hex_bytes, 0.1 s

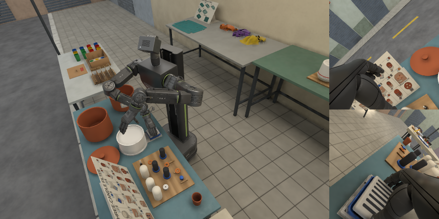R -208 1098 1002, -2 100 0, 48 1 -88, 77, tips 13 -5 105, 18 85 105, 3 85 106, -11 84 102, -24 81 89. L -278 765 744, 0 100 0, 84 0 54, 81, tips 13 10 103, 18 -89 104, 3 -90 105, -11 -90 102, -24 -88 86. Base. Camera 1858, -7 66 75, 99 11 0

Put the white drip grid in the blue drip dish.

8017FE812800800800395800800800800800800800800800800800800800800800800800800800800800000800800800800800800800800800800800800800800800800800800
